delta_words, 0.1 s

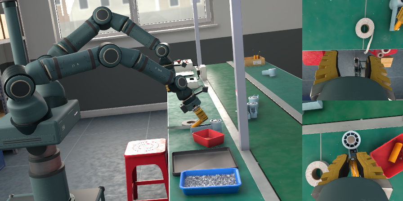R 180 483 1608, 51 86 2, 5 0 -100, 12. L 62 376 1817, 12 99 -4, -20 -2 -98, 61. Camera 562, -3 23 97, 99 12 0

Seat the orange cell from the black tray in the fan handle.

R left 4 down 16 near 1 tipaway 0 close 6 L right 0 close 1
